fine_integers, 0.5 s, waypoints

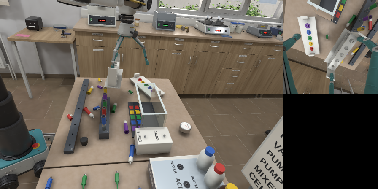R 593 -280 172, 0 0 -100, -82 57 0, 175, tips 0 -114 188, 87 55 192, -87 55 193. Base. Camera 151 -961 526, 54 63 -55, 80 -59 10
59283,-27953,17158,-14590,27821,-72,17490,0,-11446,18773,8699,5525,19235,-8700,5532,19255,0,0,0

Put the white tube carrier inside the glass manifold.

59795,-36389,24190,-15251,27494,-21,17490,0,-11467,18762,13895,6183,16039,-13921,6198,16052,8,-4,2
